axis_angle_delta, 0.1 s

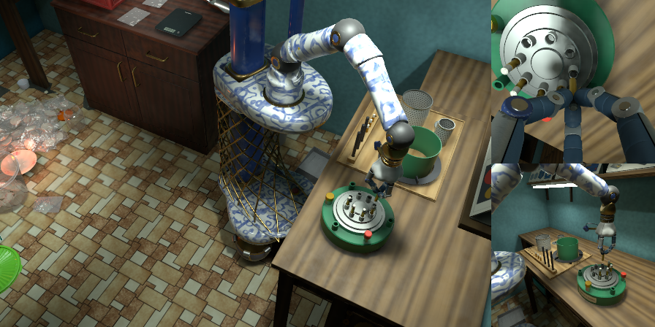R 599 -79 189, -1 1 -100, 85 53 0, 3, tips 0 -9 146, 8 5 146, -9 5 146. Base. Camera 1014 -939 1340, -51 40 -76, 62 78 0

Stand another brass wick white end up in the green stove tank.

position: 0.1 -0.2 -0.6; rotation: -0.43 -0.90 0.01 0.5; gripper: 0.0; thumb: 0.0 1.1 -0.7; index: -1.5 -0.9 -1.0; middle: 1.5 -0.8 -0.9
